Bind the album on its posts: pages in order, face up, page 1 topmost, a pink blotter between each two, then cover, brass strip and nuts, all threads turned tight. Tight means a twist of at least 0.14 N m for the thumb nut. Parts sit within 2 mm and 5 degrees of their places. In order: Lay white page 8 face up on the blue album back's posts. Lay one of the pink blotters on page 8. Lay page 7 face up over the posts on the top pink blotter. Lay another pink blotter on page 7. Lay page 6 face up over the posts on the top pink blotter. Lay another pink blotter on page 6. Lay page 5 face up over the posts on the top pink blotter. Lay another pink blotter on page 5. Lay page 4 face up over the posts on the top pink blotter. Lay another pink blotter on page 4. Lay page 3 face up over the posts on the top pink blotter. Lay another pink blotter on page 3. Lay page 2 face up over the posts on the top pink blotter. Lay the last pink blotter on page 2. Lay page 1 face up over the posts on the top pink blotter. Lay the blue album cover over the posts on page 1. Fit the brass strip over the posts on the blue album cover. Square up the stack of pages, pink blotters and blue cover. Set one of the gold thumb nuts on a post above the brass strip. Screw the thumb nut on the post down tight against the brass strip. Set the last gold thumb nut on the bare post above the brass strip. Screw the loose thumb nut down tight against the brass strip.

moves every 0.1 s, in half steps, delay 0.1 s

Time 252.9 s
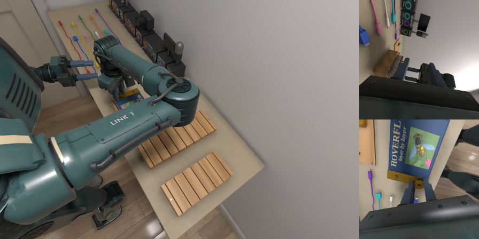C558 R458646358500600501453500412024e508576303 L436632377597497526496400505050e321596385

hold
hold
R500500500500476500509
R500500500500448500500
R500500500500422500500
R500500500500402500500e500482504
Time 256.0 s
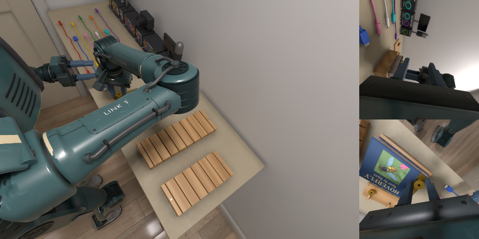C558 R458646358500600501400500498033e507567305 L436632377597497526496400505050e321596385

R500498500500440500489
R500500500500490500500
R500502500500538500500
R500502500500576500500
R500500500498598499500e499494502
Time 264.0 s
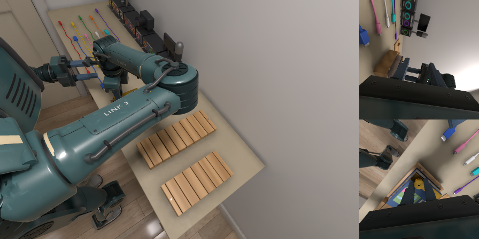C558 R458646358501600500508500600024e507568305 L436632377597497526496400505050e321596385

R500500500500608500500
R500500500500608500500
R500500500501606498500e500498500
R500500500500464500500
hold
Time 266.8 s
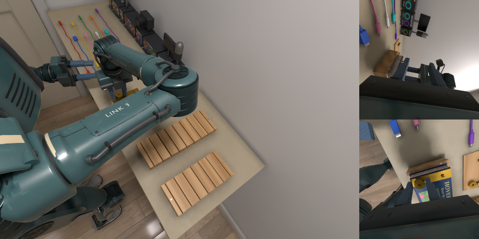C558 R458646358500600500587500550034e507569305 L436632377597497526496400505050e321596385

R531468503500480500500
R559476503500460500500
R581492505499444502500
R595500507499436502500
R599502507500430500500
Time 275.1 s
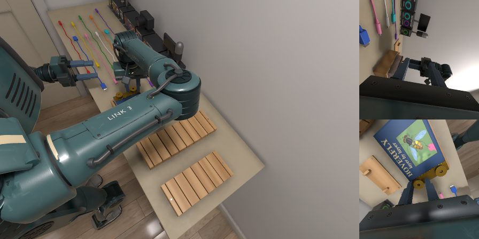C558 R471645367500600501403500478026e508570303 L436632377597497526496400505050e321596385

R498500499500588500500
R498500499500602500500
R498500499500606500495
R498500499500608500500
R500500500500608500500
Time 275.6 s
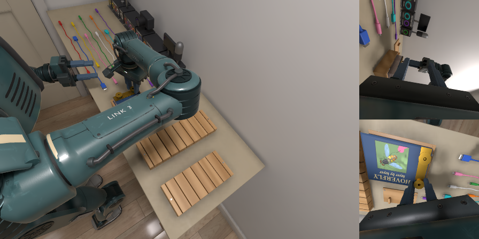C558 R471645367500600501420499560025e508570303 L436632377597497526496400505050e321596385

R500500500500606500500
R500500500501606498500e498498503
R500500500499608497500
R500500500500608500500
R500500500500606500500
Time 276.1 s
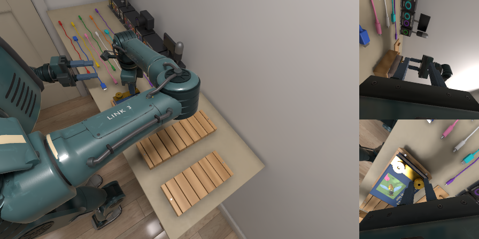C558 R471645366501600500509500600025e508570304 L436632377597497526496400505050e321596385

R500500500500606500500
R500500500501608498500
R500500500501608498500e499498502
R500500500501606498500
R500500500501606498500
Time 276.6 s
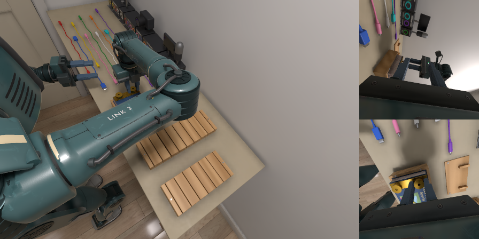C558 R471645366500600500589500545025e508571304 L436632377597497526496400505050e321596385

R500500500501608498500
R500500500500608500500
R500500500500606500500
R500500500501606498500e499498502
R500500500501608498500
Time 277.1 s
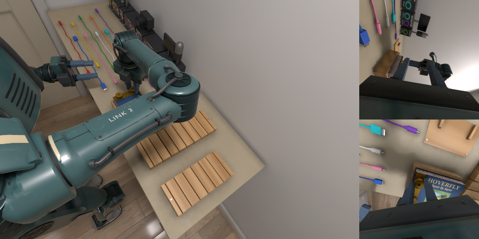C558 R471645366500600500585500448025e508572303 L436632377597497526496400505050e321596385

R500500500498608499500
R500500500498606499500
R500500500501606498500
R500500500501608498500
R500500500500608500500
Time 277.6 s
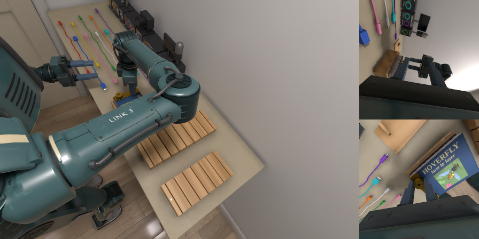C558 R471645367500600500500500400025e508573303 L436632377597497526496400505050e321596385

R500500500500596500500e500500500
R500500500500576500500
R500500500500548500500
R500500500500522500500
hold
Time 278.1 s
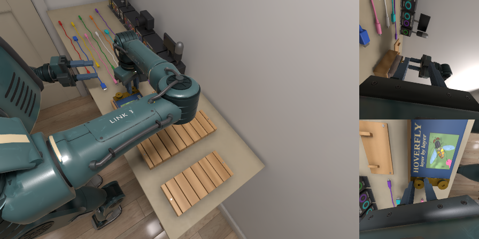C558 R471645367499600500436500423025e508574303 L436632377597497526496400505050e321596385

hold
R500500500500474500510
R500500500500446500508
R500500500500422500500
R500500500500404500500
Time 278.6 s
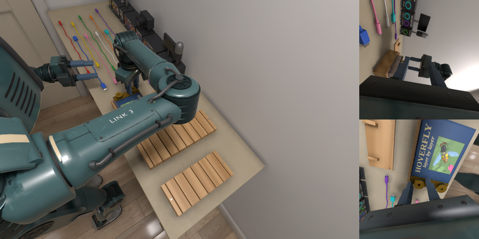C558 R471645367499600500459500409033e508573303 L436632377597497526496400505050e321596385

R500500500500396500500
R500500500502394501500
R500500500501394503500
R500500500499392502500
R500500500500394500500
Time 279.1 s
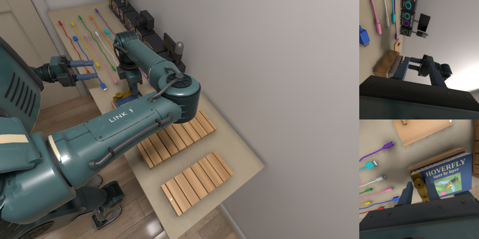C558 R471645367499600500554500416033e508573303 L436632377597497526496400505050e321596385

R500500500500394500500
R500500500502392501500
R498500499501392503500
R500500500500394500500
R500498500500394500500
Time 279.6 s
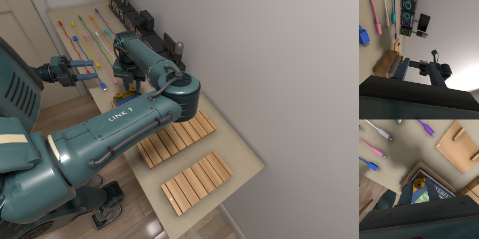C558 R471645366499600500600501501033e508572303 L436632377597497526496400505050e321596385

R500498500500392500500
R500500500501394503500
R500500500501394503500
R500500500500394500500
R500500500500392500500
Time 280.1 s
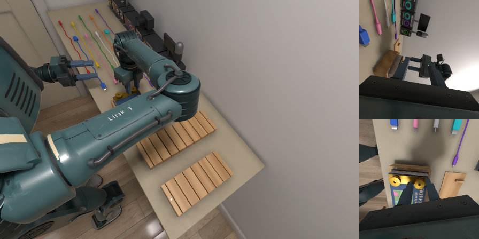C558 R470645366499600500543500590033e508571303 L436632377597497526496400505050e321596385

R500500500500392500500
R502500501500394500500
R500500500500392500500
R500500500499394502500
R500500500499394502500
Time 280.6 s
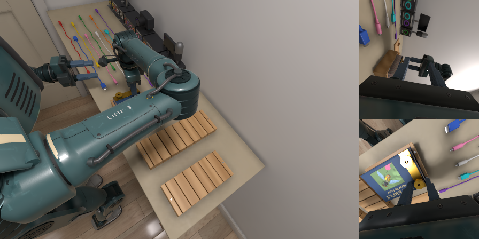C558 R470645366500600500454500589033e508571304 L436632377597497526496400505050e321596385

R500500500502392501500
R500500500502392501500
R501500498500394500500
R500500500499398502500
R500500500499414502500
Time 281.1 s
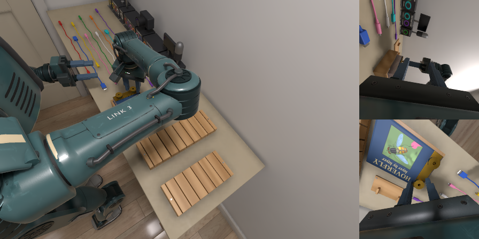C558 R471645366500600500400500508033e508570303 L436632377597497526496400505050e321596385

R500500500500440500488
R500500500500488500500
R499500502500538500500
R499500502500576500500
R499500502501598498500
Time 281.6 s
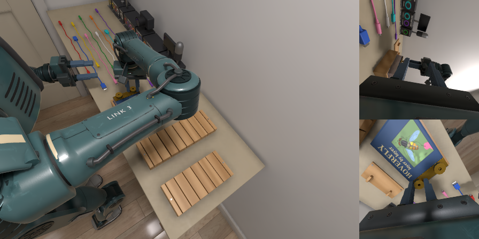C558 R471645366499600500400499495025e508570303 L436632377597497526496400505050e321596385

R500500500501606498496e500496500
R500500500501606498500
R500500500500606500500
R500500500500606500500
R500500500500608500500
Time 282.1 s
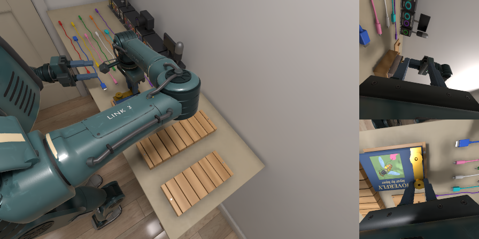C558 R470645366500600500441500581025e508570303 L436632377597497526496400505050e321596385

R500500500501608498500
R500500500501608498500e500498500
R500500500500606500500
R501500498500606500500
R501500498501608498500
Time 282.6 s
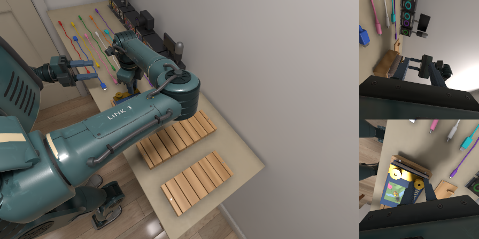C558 R470645367500600500538500593025e508571303 L436632377597497526496400505050e321596385

R501500498501608498500
R500500500500606500500e499500502
R500500500500606500500
R501500498501608498500
R499500497500608500500
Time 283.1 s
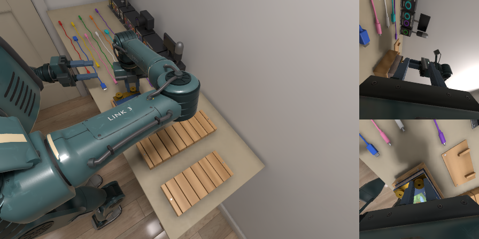C558 R471645367500600500599500516025e508572303 L436632377597497526496400505050e321596385

R499500497498606499500
R498500499498606499500
R498500499500608500500e499500502
R498500499500608500500
R498500499500606500500
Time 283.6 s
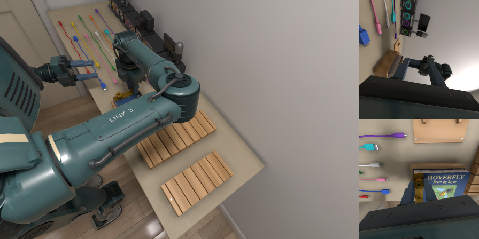C558 R471645367500600500566500424024e508573303 L436632377597497526496400505050e321596385

R498500499500606500500
R498500499498608499500
R498500499500608500500
R498500499500602500500
R498500499500586500500e501496503
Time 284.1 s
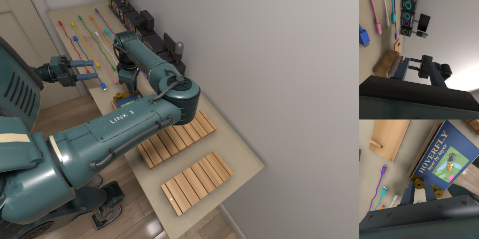C558 R471645366500600500471500404024e508574303 L436632377597497526496400505050e321596385

R497500501500564500500
R499500502500536500500
hold
hold
R499500502500474500510
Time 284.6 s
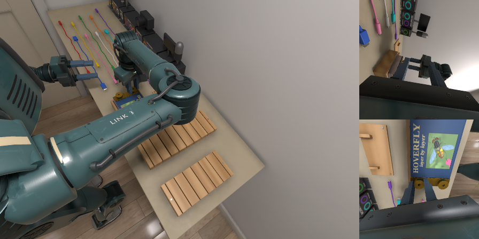C558 R471645366500600500436500423024e508574303 L436632377597497526496400505050e321597385

R500500500500446500509
R500500500500422500500
R500500500499404502500
R500500500499396502500
R501500498502394501500
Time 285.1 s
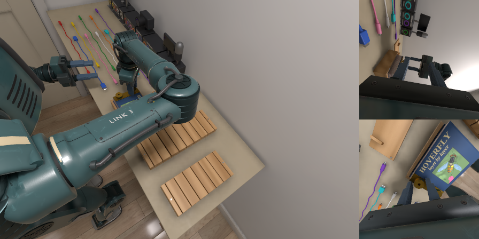C558 R471645367500600499506499400033e508573303 L436632377597497526496400505050e321597385

R500500500502392501500
R500500500500392500500
R500500500499394502500
R500500500499394502500
R500500500500394500500
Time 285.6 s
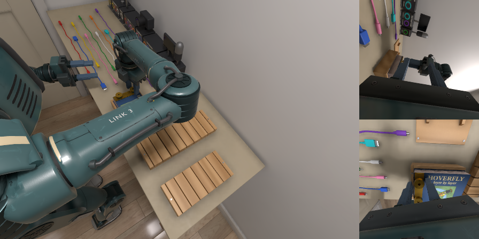C558 R471645366499600499583500444033e508573303 L436632377597497526496400505050e321597385

R500500500502394501500
R500498500501392503500
R502498501499392502500
R502500501500394500500
R500500500502394501500
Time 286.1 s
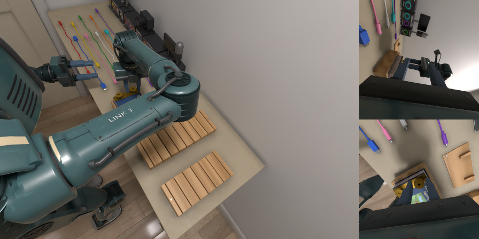C558 R471645366500600499591501541033e508572303 L436632377597497526496400505050e321597385

R500500500501392503500
R500500500499394502500
R500500500500394500500
R500500500500392500500
R500500500499394502500
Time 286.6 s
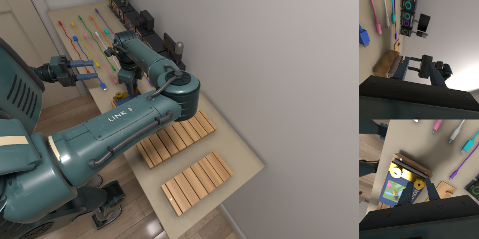C558 R471645366500600500513500599033e508572303 L436632377597497526496400505050e321597385

R500500500501394503500
R500500500501392503500e500494500
R500500500500394500500
R500500500500394500500
R498502499500392500500
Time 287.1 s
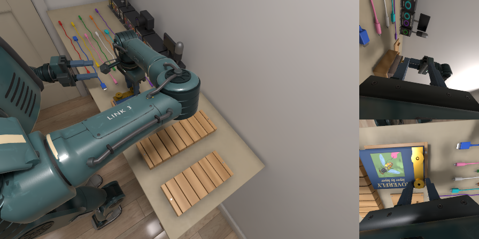C558 R471645366500600500423500564033e508570304 L436632377597497526496400505050e321596385

R500500500499394502500
R500500500499396502500
R500500500502414501500
R500500500500440500488
R500500500500490500500
